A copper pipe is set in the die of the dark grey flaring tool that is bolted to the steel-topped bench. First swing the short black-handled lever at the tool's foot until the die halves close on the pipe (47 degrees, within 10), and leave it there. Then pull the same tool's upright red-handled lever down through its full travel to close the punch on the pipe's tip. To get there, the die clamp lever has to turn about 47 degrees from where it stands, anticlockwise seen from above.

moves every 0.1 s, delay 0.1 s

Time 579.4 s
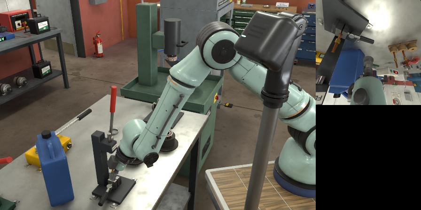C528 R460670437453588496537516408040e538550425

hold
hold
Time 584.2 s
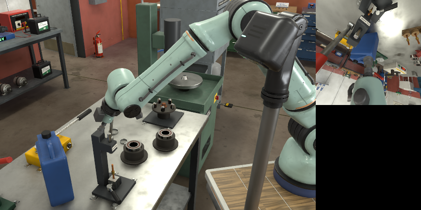C528 R452625449456588516536534413040e555534428

R496455515503501500500
R498460512503500501500
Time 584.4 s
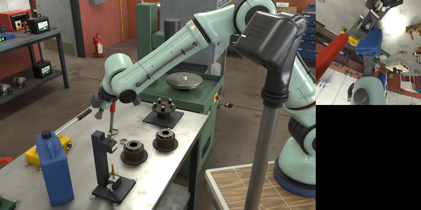C528 R450615453456588519535536414040e557532430

R500469510
R501478506
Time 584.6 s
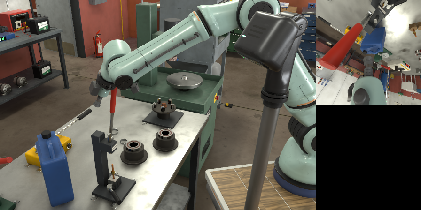C528 R449606456456587521535538414040e560531432

R501488503
R501496500501501500500
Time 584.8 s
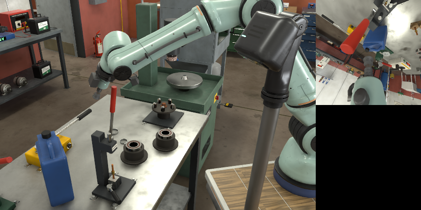C528 R449601457456587521535539415040e561530433

hold
R501499499500500500500
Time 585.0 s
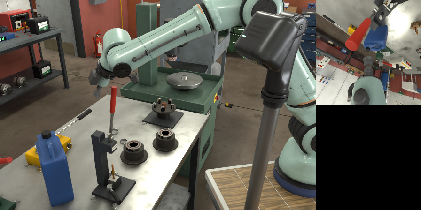C528 R449600457456587522534539415040e561530433

hold
hold
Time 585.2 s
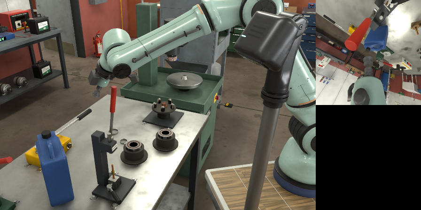C528 R449600457456587522534539415040e561530433

R504499508
R507498517
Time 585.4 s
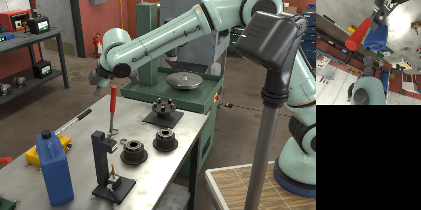C528 R449600457456587522534539415040e561530433

R510498520
R512499518
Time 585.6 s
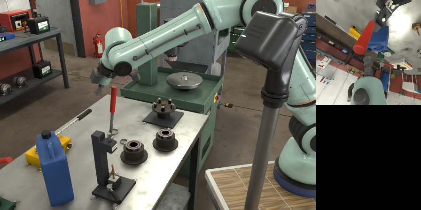C528 R451600461456587522534539415040e562530435

R514500512
R516500504
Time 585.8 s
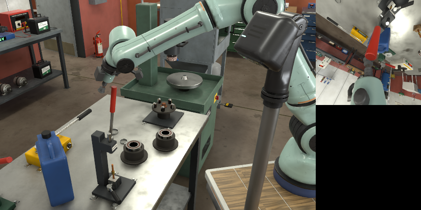C528 R453600466456587522534539415040e563529436

R516500498
R516501494
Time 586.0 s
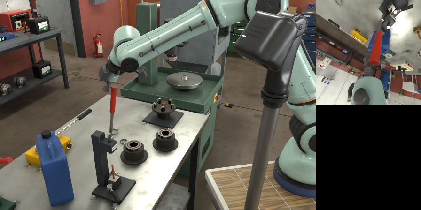C528 R456600467456587522534539415040e566527436

R517502492
R519504491
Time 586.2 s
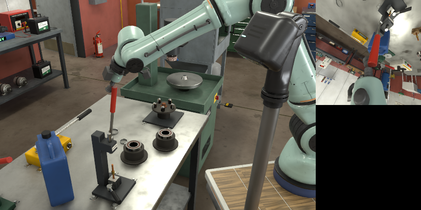C528 R459600466456587522534539415040e569526436

R522506490
R525508488499500499500
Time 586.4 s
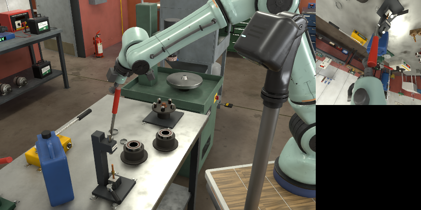C528 R463601464456587522534539415040e571524435

R529512486499500498500
R532517485499500498500
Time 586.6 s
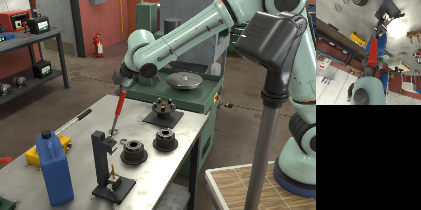C528 R468603462456587521534538414040e575523433

R532521485498500497500
R532524485498500497500
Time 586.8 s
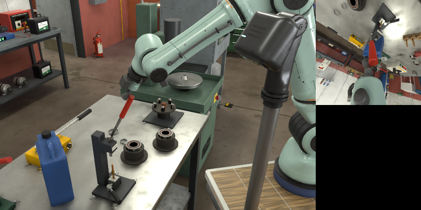C528 R474606459457588521535537414040e579521432

R530528486498500497500
R528530486498500496500
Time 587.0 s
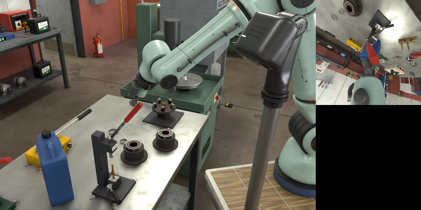C528 R481611456459589519536535413040e582520431

R525533488498500496500
R523535489498500496500
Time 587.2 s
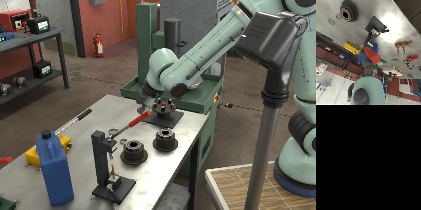C528 R486617454461590518536533413040e583519430

R520537490498500496500
R517538492498500497500
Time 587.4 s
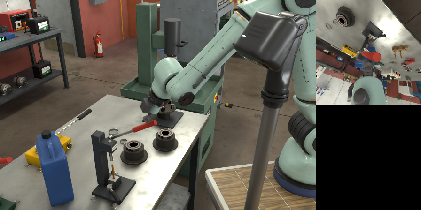C528 R491625452464592517537531413040e582520429

R513536493499500497500
R510532495499500498500
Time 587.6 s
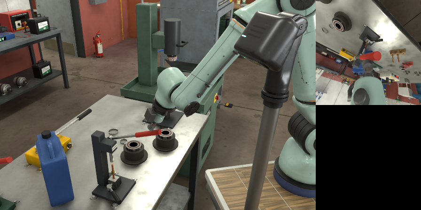C528 R494632450465593515538529412040e579521428

R507528496499500498500
R505524498
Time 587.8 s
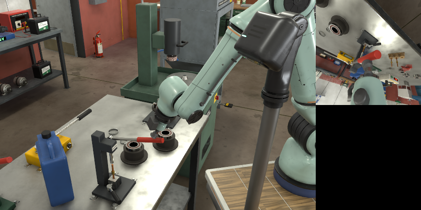C528 R496639449467593514539527412040e575523427

R503521498500500499500
R502519499
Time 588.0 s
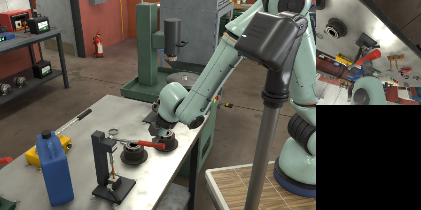C528 R497643449468594514539526412040e572524425

R501517499500500499500
R501516499
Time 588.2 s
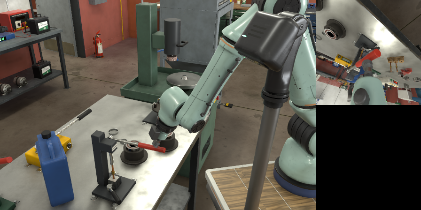C528 R497647449468594514539526412040e569526423

R500515500
R500514500
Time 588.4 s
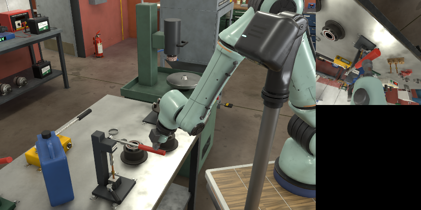C528 R497649448469594514539526412040e567527422

R501513500500500499500
hold
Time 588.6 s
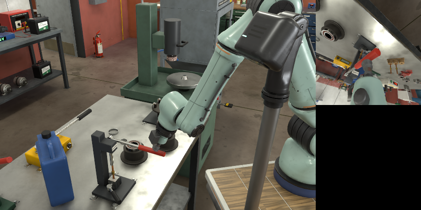C528 R497650448469594514539526412040e566528421

hold
R501502501500500500500
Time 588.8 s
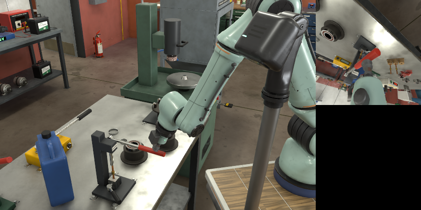C528 R497650448469594513539525412040e566527422

R501491501500500501500
R499480501501500502500
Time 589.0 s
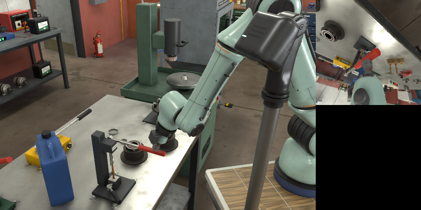C528 R497649448470594513540525412040e567527423

R497469501502500502500
R492462503502500503500
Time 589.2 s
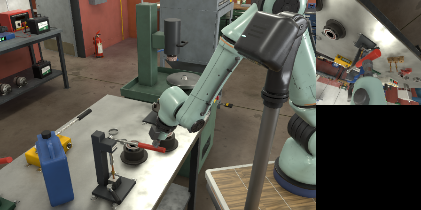C528 R497644449468594514539526412040e571525425

R488458505502500503500
R484458507502500503500
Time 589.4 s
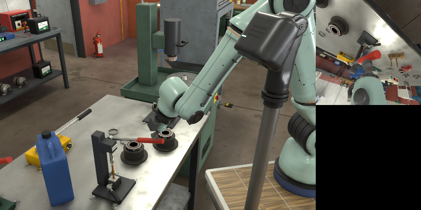C528 R495635450466593515539528412040e577522428

R480460509502500504500
R476462511502500504500
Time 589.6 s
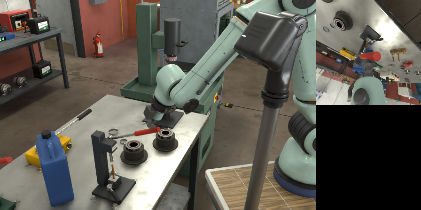C528 R492626451464592516538530413040e582520430

R472464513503500504500
R468469514503500504500
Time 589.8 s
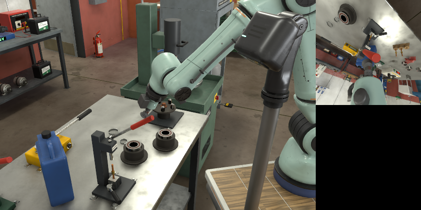C528 R486617454461591517537533413040e583519431

R466473515502500503500
R466478516502501503500
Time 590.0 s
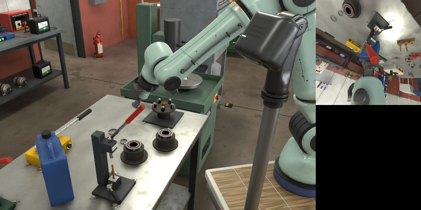C528 R479610457459589519536536414040e581520433

R467484515502501503500
R470488513
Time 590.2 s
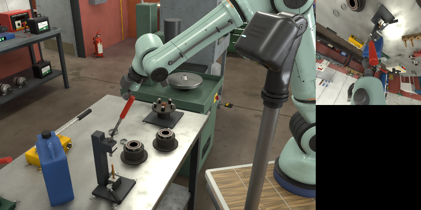C528 R471604461457588521535537414040e577522434

R474492512501500501500
R478495510
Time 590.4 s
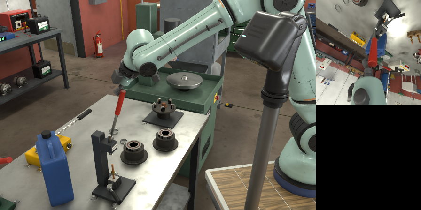C528 R464602464456587522534538414040e573524436

R481495508
R487487505
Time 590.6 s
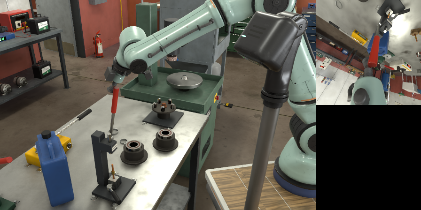C528 R459600466456587522534539414040e569526437

R492477503
R498471500
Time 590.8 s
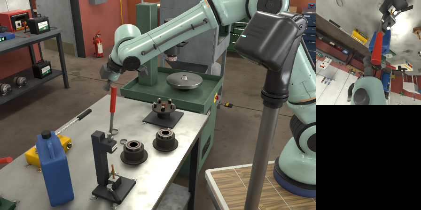C528 R456598468456587522534539414040e566527438

R502469499
R505472498
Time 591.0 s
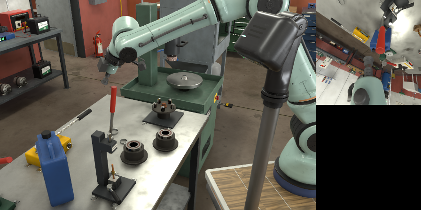C528 R455592468456587522534539414040e567527439

R504478497
R502488498
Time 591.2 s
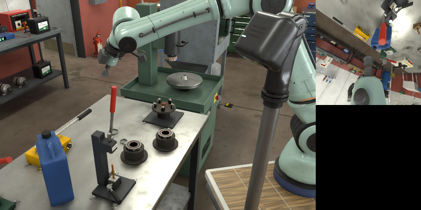C528 R456586468456587522534539414040e569526439

hold
R501499499
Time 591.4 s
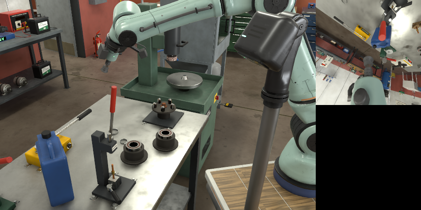C528 R456583468456587522534539414040e570525439

hold
hold
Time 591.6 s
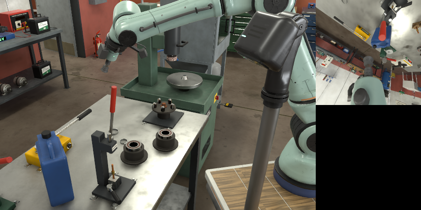C528 R456583468456587522534539414040e570525439

hold
hold
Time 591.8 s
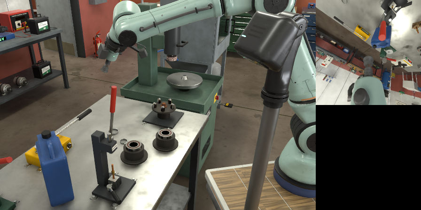C528 R456583468456587522534539414040e570525439

hold
hold
